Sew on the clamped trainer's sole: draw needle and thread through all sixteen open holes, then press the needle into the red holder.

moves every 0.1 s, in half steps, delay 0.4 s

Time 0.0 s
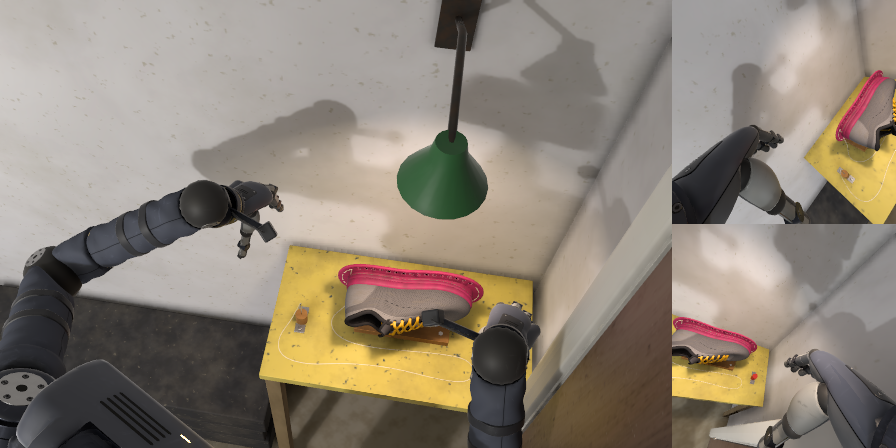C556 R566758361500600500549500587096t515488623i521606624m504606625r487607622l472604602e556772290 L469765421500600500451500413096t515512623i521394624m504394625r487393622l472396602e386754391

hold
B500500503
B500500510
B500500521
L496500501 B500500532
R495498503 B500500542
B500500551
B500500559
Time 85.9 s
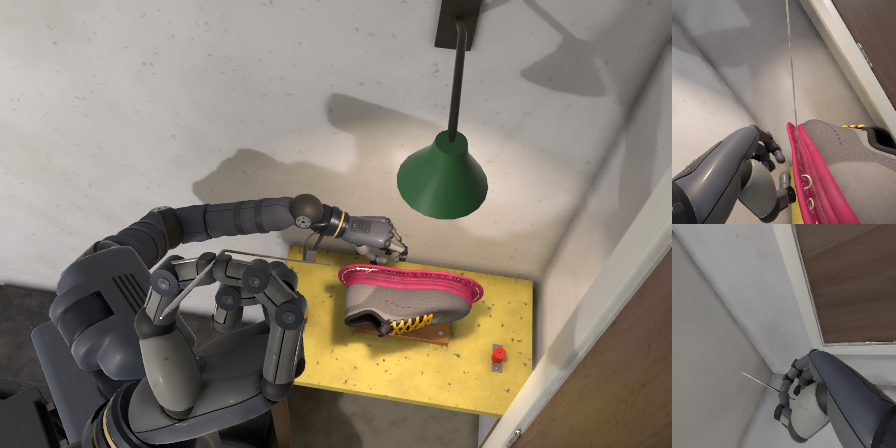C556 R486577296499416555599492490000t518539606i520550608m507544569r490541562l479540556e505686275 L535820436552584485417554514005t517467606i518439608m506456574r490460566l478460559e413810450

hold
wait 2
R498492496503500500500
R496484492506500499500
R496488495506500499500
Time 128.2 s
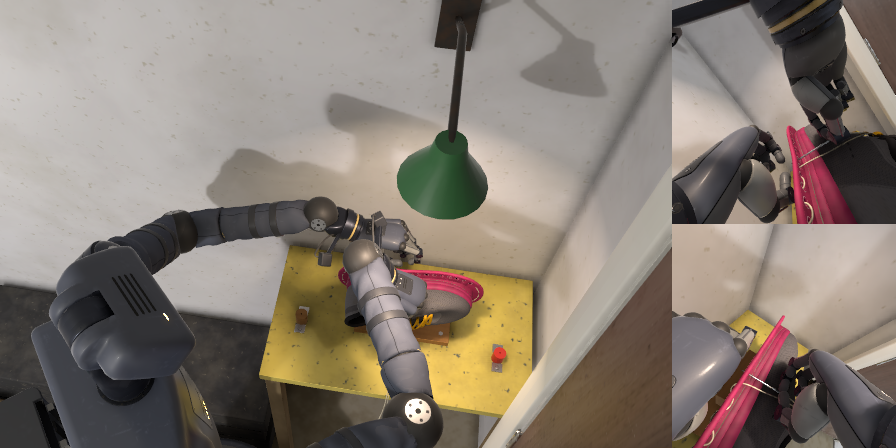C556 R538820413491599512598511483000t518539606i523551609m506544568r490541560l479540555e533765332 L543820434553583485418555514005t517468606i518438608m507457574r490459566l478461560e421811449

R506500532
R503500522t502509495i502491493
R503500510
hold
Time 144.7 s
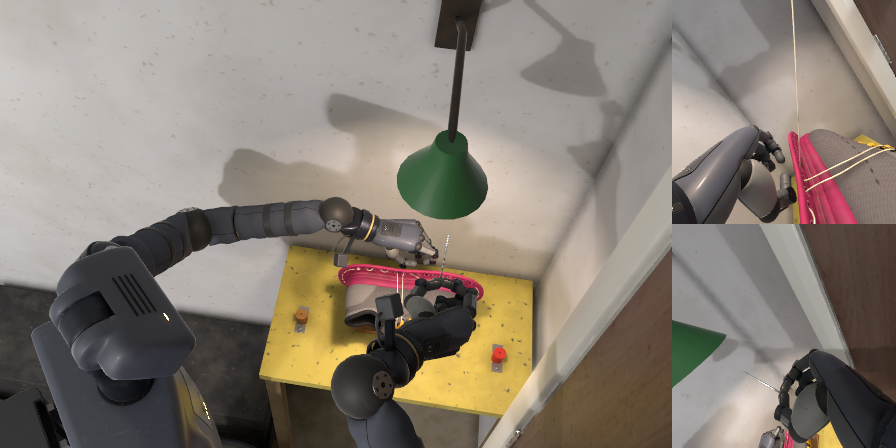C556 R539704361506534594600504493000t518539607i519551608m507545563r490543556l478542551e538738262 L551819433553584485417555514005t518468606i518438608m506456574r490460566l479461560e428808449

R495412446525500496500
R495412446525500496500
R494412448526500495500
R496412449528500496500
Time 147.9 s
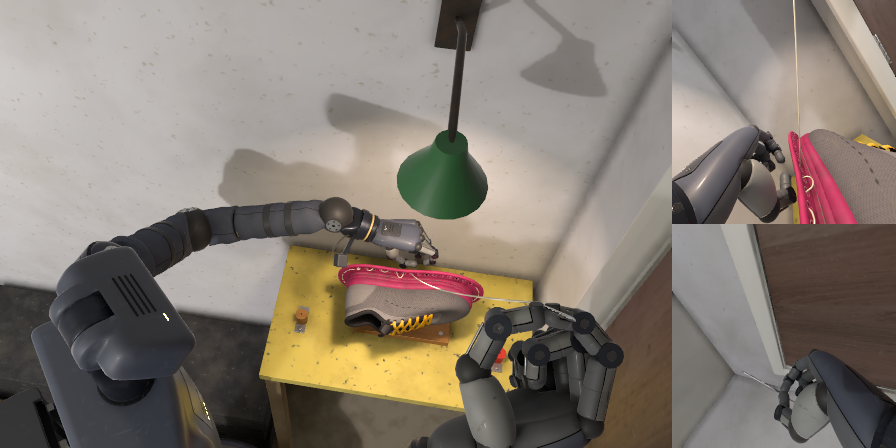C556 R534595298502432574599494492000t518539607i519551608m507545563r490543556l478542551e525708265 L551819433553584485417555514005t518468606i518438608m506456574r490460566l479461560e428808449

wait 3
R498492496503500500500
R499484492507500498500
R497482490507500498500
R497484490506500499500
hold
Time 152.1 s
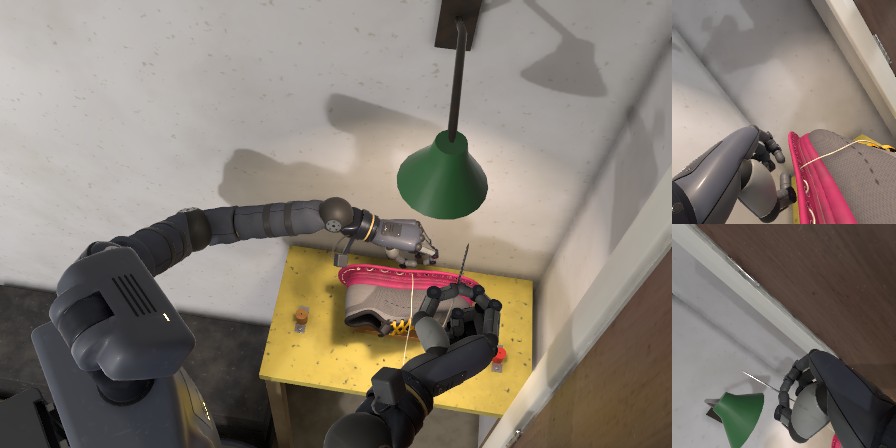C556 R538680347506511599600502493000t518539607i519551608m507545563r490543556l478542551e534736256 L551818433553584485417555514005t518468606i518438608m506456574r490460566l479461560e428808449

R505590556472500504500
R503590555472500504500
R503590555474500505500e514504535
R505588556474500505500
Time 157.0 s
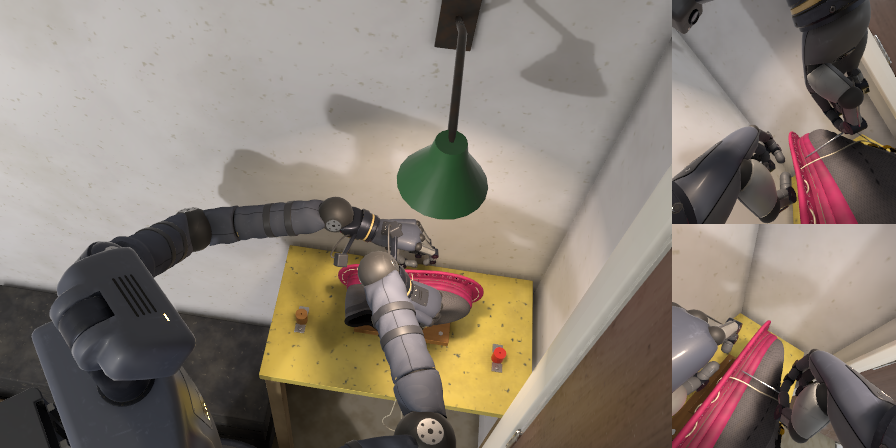C556 R545818408493598517598511482000t518539607i519551608m507545563r490543556l478542551e537765325 L551818433553584485417555514005t518468606i518438608m506456574r490460566l479461560e428809449

R505500526
R505500534e484492531
R505500536
R504498531
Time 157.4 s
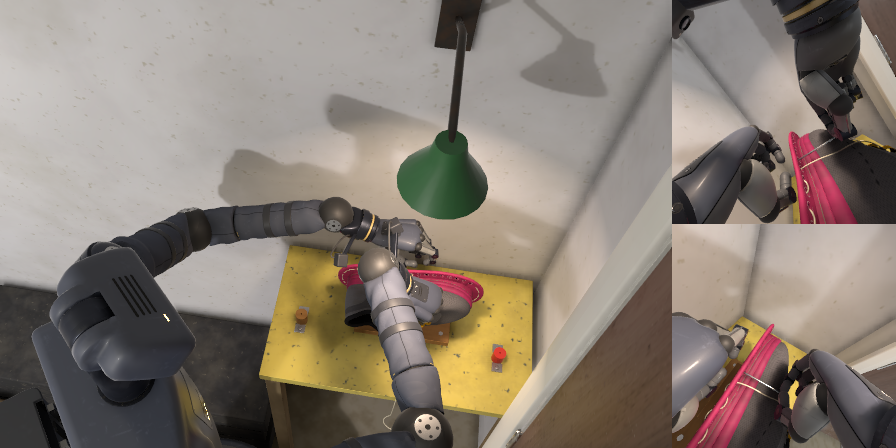C556 R546818411493598517598510482000t518539607i519551609m507545563r490543556l478542551e536765328 L551818433553584485417555514005t518468606i518438608m506456574r490460566l479461560e428809449

R504500521
R503500510
hold
hold
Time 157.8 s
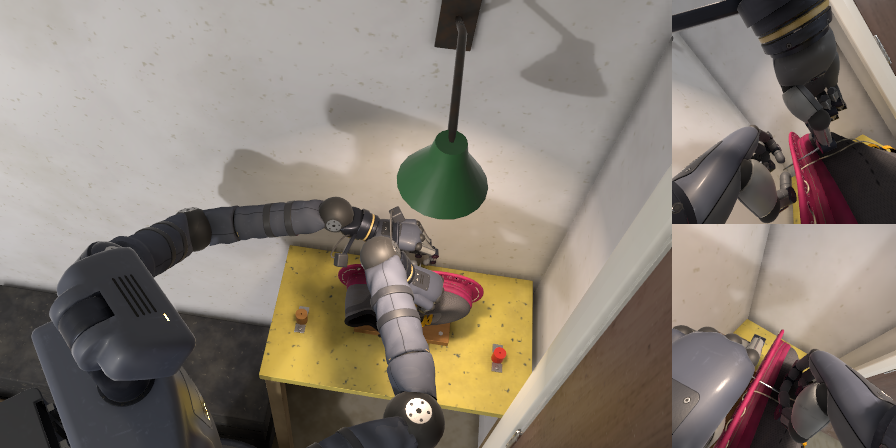C556 R547818418493598517598510482000t518539607i519551609m507545563r490543556l478542551e532764334 L551818433553584485417555513005t518468606i518438608m506456574r490460566l479461560e428808449

hold
hold
hold
hold
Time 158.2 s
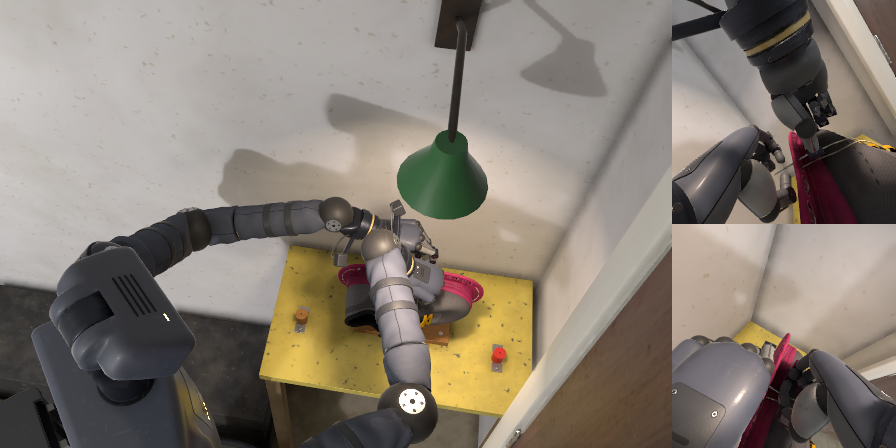C556 R547818420493598517598510482000t518539607i519551609m507545563r490543556l478542551e531764336 L551818433553584485417555514005t518468606i518438608m506456574r490460566l479461560e428808449

L498500499t500496501i500505500
hold
Lt500496500i501506500
Li501506500
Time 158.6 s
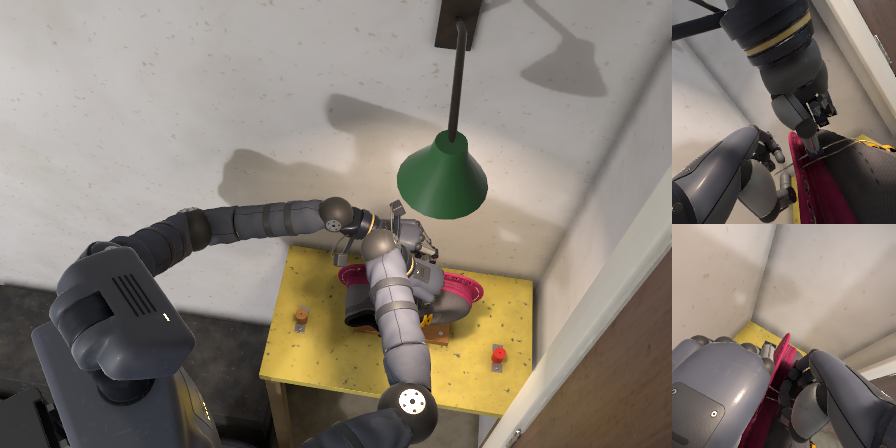C556 R547818420493598517598510482000t518539607i519551609m507545563r490543556l478542551e532764335 L551818433553584485417555514005t518468606i518438608m506456574r490460566l479461560e428808449

Li501506500
Lt500499500
Lt500498500i500501499
Lt500496500
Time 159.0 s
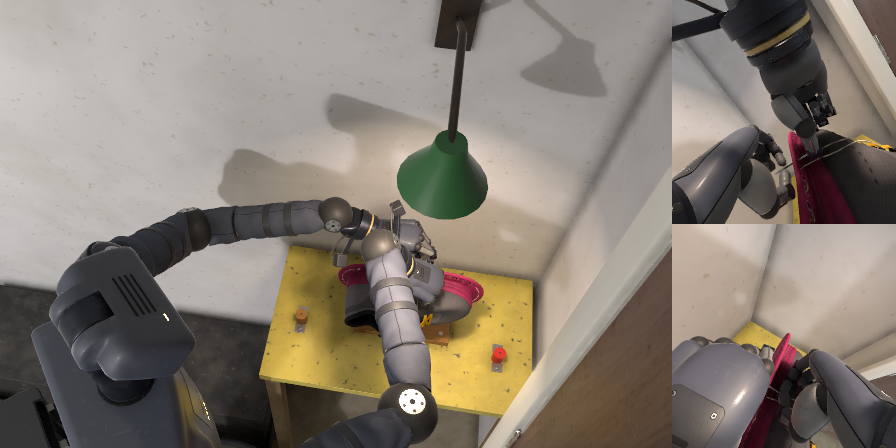C556 R547818420493598517598510482000t518539607i519551609m507545563r490543556l478542551e532764335 L551818433553584485417555513000t518463606i519445608m506456574r490460566l479461560e428808449

Lt500496500
Lt500500499i500502499
Lt501499498i501504498m500500499r500500499l500500499
Lt501498498i501505498m500500497r500500497l500500497
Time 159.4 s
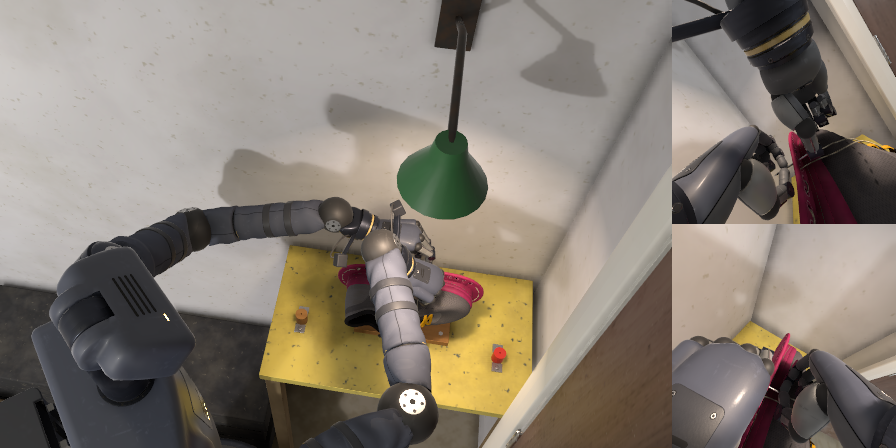C556 R547818420493598517598510482000t518539607i519551609m507545563r490543556l478542551e532764335 L551818433553584485417555514000t518461607i519447608m506456574r490460566l479461560e428808449

Lm500500497l501500497
Lt500497499m500500497r500500497
Lm500500497r500500497l501499498
Lm500500497
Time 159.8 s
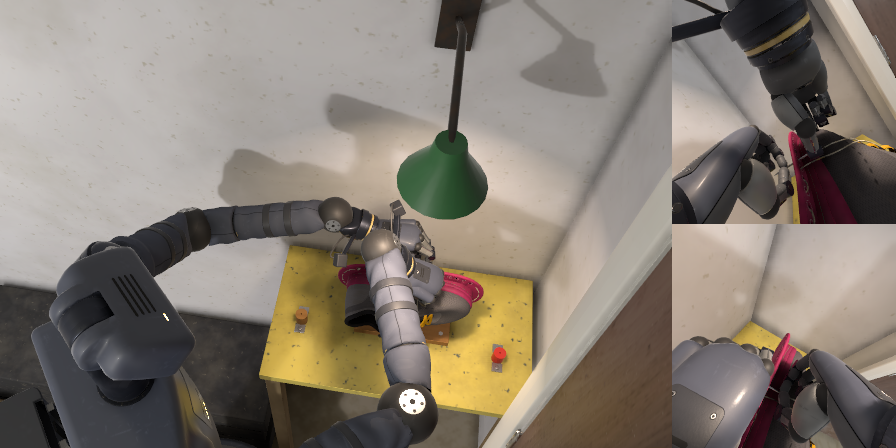C556 R547818420493598517598510482000t518539607i519551609m507545563r490543556l478542551e532764335 L551818433553584485417555513000t518461606i519448608m506456573r490460565l479461558e428808449

Lm500500497r500499498l500499498
hold
hold
Rt501509495i502493494m500499502r500500501l501499501
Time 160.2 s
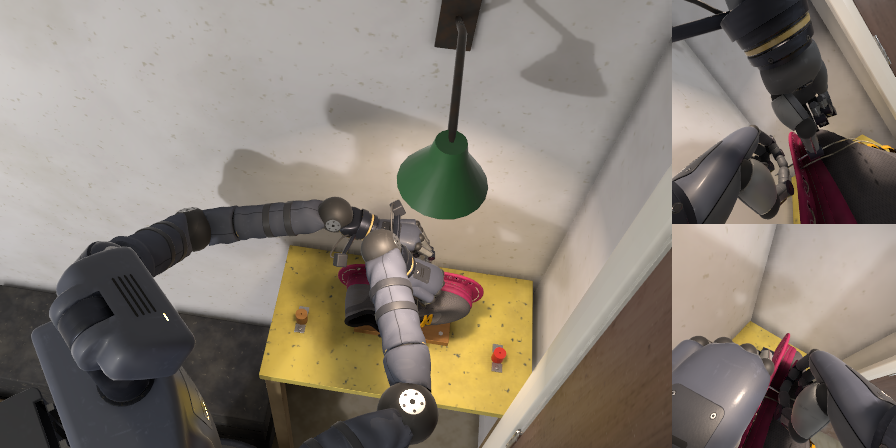C556 R547818420493598517598510482000t518539607i519551609m507545563r490543556l478542551e532764335 L551818433553583485417555513000t518460606i519448608m506456569r490460561l479460555e428808449

Rt500501498i500502497m500499505r500500504l501497503 Lm500500501l500500501
Rt500494499i499509499m499500507r500499506l501498507 Lm500500502r499500501
Rt500492501i499510500m500500505r500499504
Ri499508501m500500502r500499503l500500504
Rt500497501m500500502r500500502
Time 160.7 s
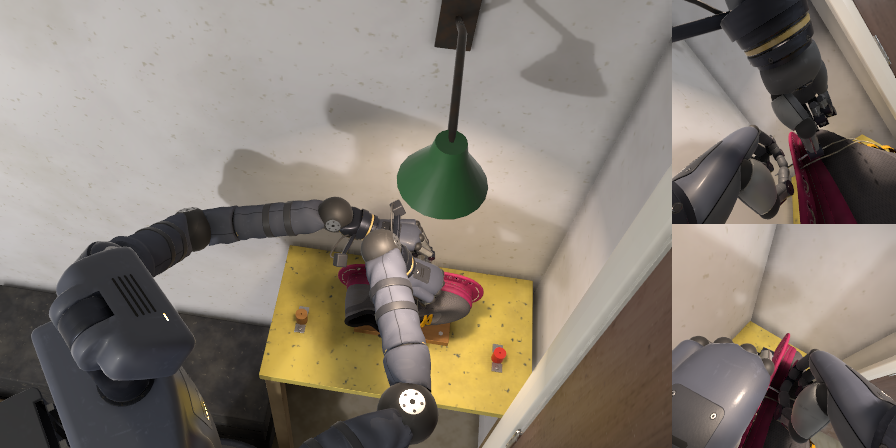C556 R547818420493598517598510482000t518539606i519551608m507544564r490543557l478541552e532764336 L551818433553584485417555513000t518460606i519448608m506456567r491459560l479460554e428808449

Ri500501500r500500502l500500501
Rm500500502r500500502
Rm500500502
Rr500499501l501500501 L502500501
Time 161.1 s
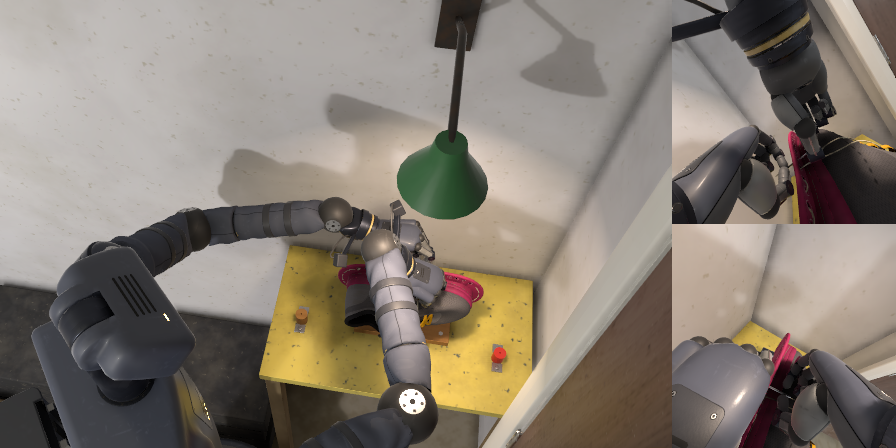C556 R547818420493598517598510482006t517532607i518561608m507544570r490541563l478539558e532764336 L551818433553584485417555513000t518460606i519449608m506456569r490459561l478460555e428808449

Rm500500502r500499501 L502500514
L504498528
L506500542
R502498501 L510500547
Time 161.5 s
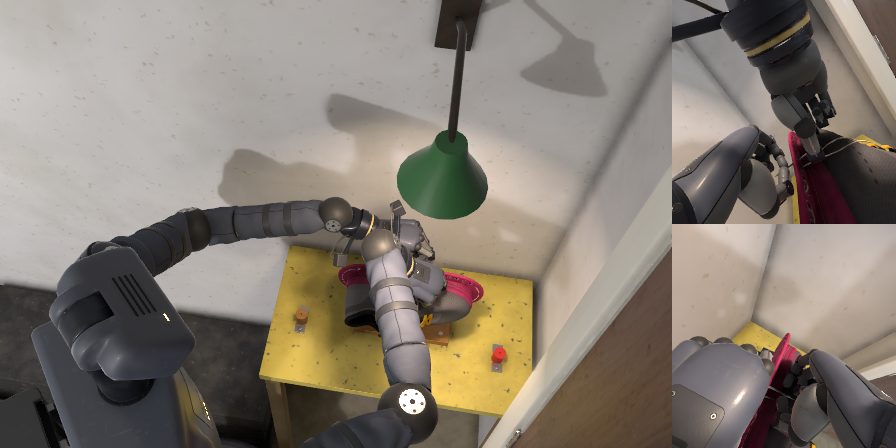C556 R547818420493598517598510482006t517532607i518562608m506544573r490541565l478539559e532764335 L551818433553584485417555513000t518460606i519449608m506456569r490459561l478460555e428808449

R504492501496500495500 L512498544
R507484500491498488500 L514496535
R508486499490496487500 L519494522
R511494498490496490500 L521492508
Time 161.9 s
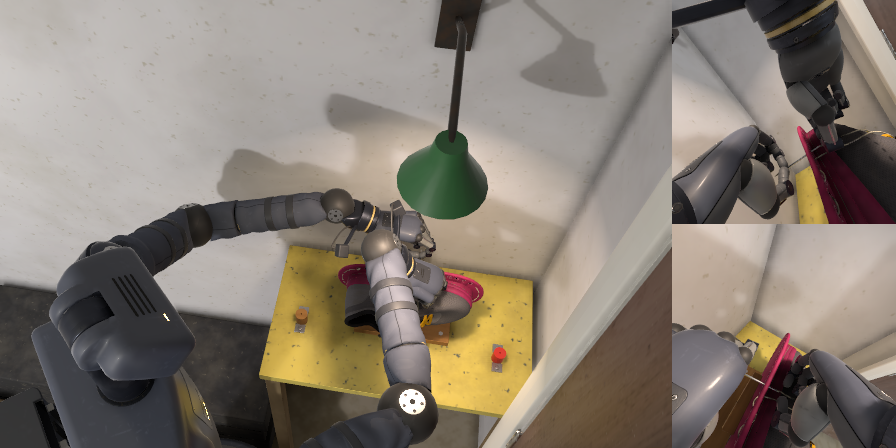C556 R548818420493598517598510482006t517532607i518562608m507544574r490541566l479539560e532764336 L552818441553584485417555514000t518460606i519449608m506456569r490459561l478460555e429806451

R514506498495498494500 L516494499
R511512498 L508498499
R506512499
R503504500
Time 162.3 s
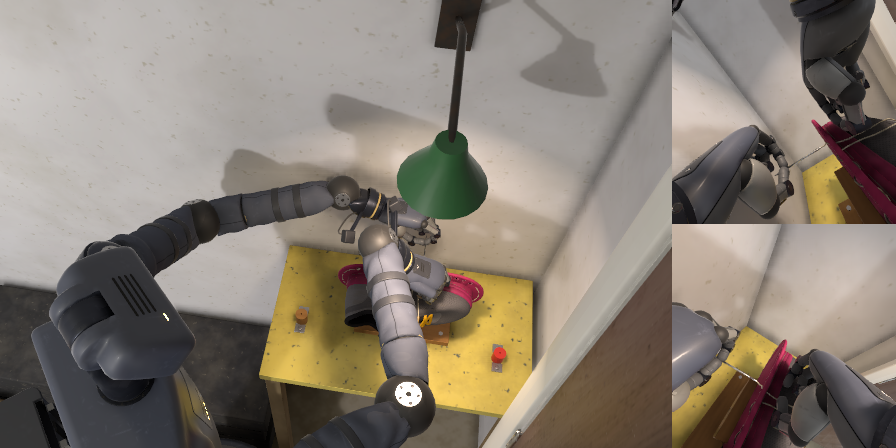C556 R550816420501599510599501484006t517532607i518562608m507544574r490541566l479539560e530762338 L556817447553583485417555514000t518460606i519449608m506456569r490459561l478460555e433804450

hold
hold
hold
hold
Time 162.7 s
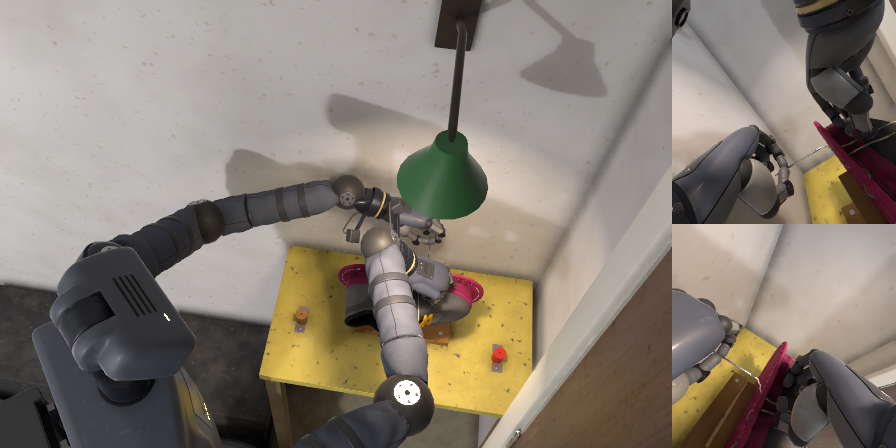C556 R552818420502599510599500484006t517532607i518562608m507544574r490541566l479539560e530763338 L557817446553584485417555514000t518460606i519449608m506456569r490459561l478460555e434803450

hold
L498500493
L497498488
L496498485
L498498486
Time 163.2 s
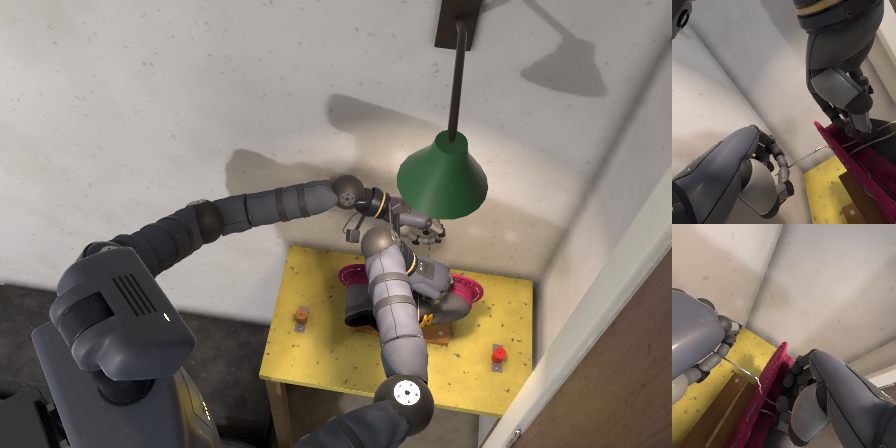C556 R552818420502599510599500484006t517532607i518562608m507544574r490541566l479539560e530763338 L557817446553584485417555514000t518460606i519449608m506456569r490459561l478460555e434803450

L498500486
L498500486
hold
hold
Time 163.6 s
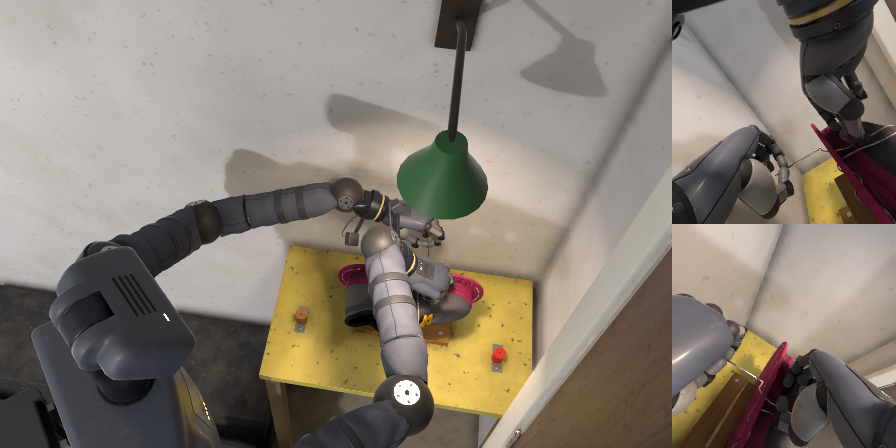C556 R552818420502599510599500484006t517532607i518562608m507544574r490541566l479539560e530763338 L556817444553584485417555514000t518460606i519449608m506456569r490459561l478460555e434804450

hold
L497498488
L495498474
L492500464
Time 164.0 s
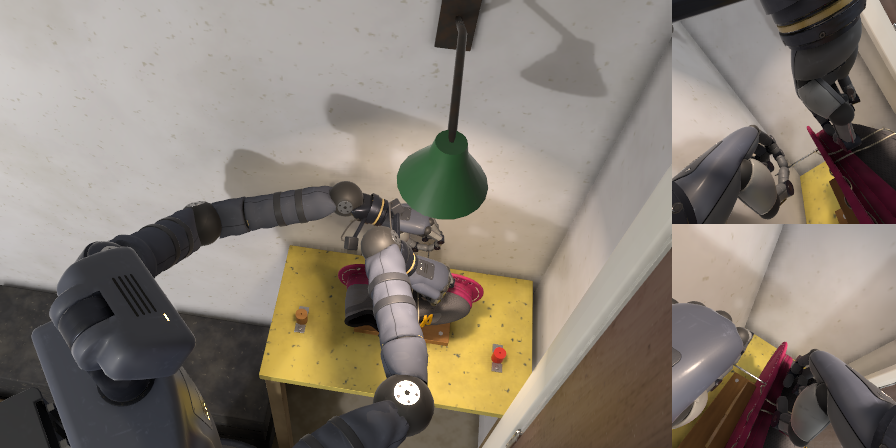C556 R552818420502599510599500484006t517532607i518562608m507544574r490541566l479539560e530763338 L556817442553584485417555514000t518460606i519449608m506456569r490459561l478460555e433804450

L493500462
L495500466
L497500478i501504497
L498500489t501496498i501505497
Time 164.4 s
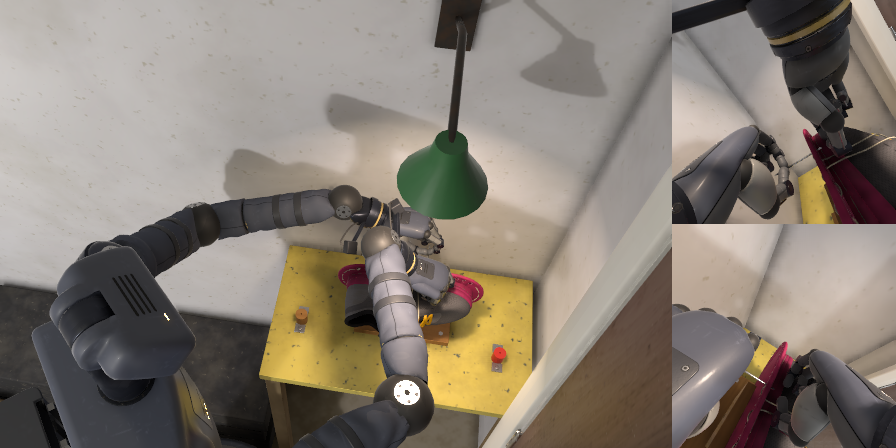C556 R552818420502599510599500484006t517532607i518562608m507544574r490541566l479539560e530763338 L555817438553583485417555513000t518460606i519449608m506456569r490459561l478460555e432806449

hold
hold
hold
Lt500495498m500500499r500499499l500500499
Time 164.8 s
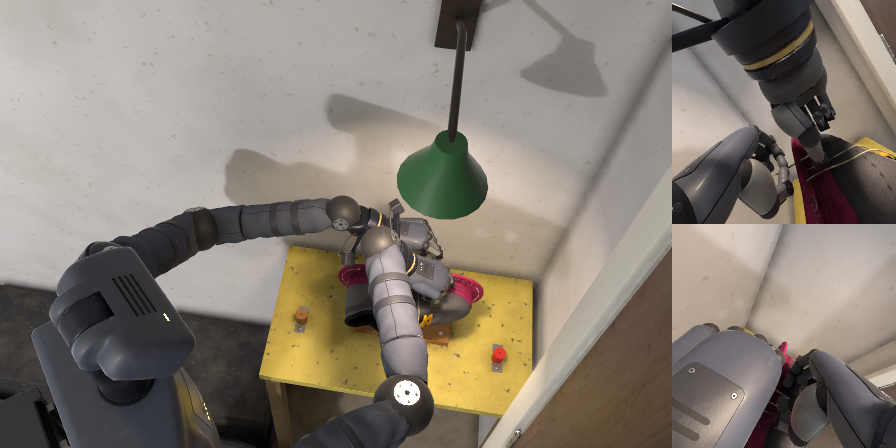C556 R552818420502599510599500484006t517532607i518562608m507544574r490541566l479539560e530763338 L554817432553584485417555514000t518461606i520449608m506456569r490459561l478460555e432807448

hold
hold
hold
hold
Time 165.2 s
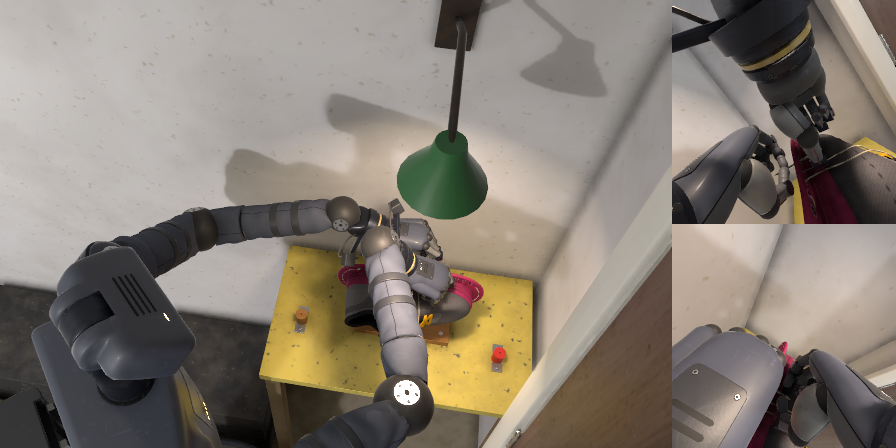C556 R552818420502599510599500484006t517532607i518562608m507544574r490541566l479539560e530763338 L554817432553584485417555514000t518460606i520449608m506456569r490459561l478460555e432807448

hold
hold
hold
hold
R498502499t500503500i500498500
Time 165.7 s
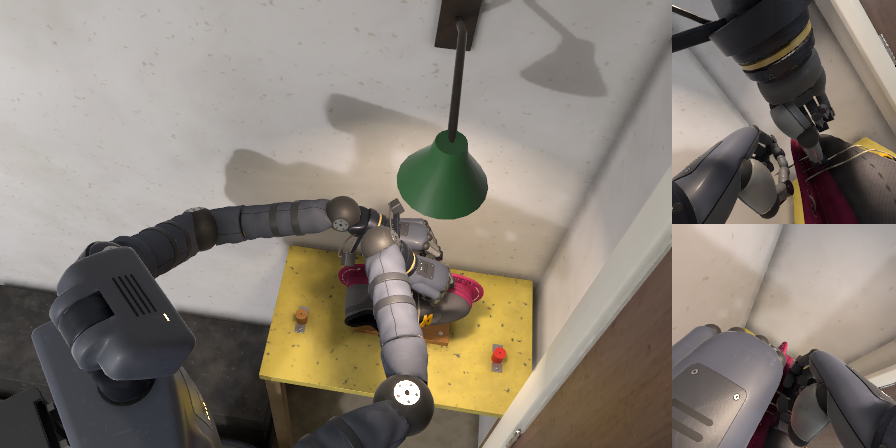C556 R552818420502599510599500484006t517532607i518562608m507544574r490541566l479539560e530763338 L554817433553584485417555514000t518460606i520449608m506456568r490458560l478460554e432807448

Rt500505500i500495500
R498502499
Ri501495500
Ri501495500
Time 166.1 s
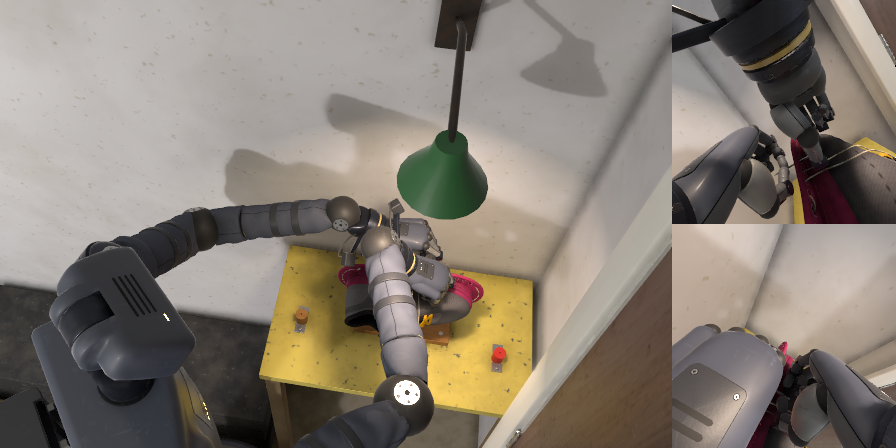C556 R552818420502599510599500484005t517533607i518562608m507544574r490541566l479539560e530763338 L554817433553584485417555514000t518460606i520449608m506456568r490458560l478460554e432807448

Rt500501500i501495500
Rt500502500i500495500
Rt500503500i500495499
Rt500501500i500499500
